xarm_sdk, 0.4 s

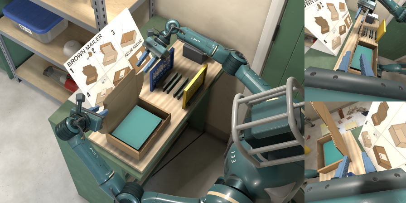R 651 -164 184, 18 80 -57, 97 -24 -2, 36. L 612 150 259, 10 -82 -56, -99 -13 1, 27. Base. Camera 4 696 1393, 34 -49 -81, -82 -57 0
right.set_servo_cartesian([650.7, -164.1, 183.6, -178.3, -55.0, 74.9])
right.set_gripper_position(279)
left.set_servo_cartesian([611.7, 149.7, 258.6, 178.6, -55.7, -81.5])
left.set_gripper_position(210)
base.move(0.0, 0.0, 0.0)

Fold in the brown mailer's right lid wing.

right.set_servo_cartesian([658.3, -140.5, 182.1, -179.3, -55.0, 75.4])
left.set_servo_cartesian([620.5, 80.3, 253.7, 179.1, -55.5, -87.2])
left.set_gripper_position(168)
base.move(-0.1, -0.2, 0.0)
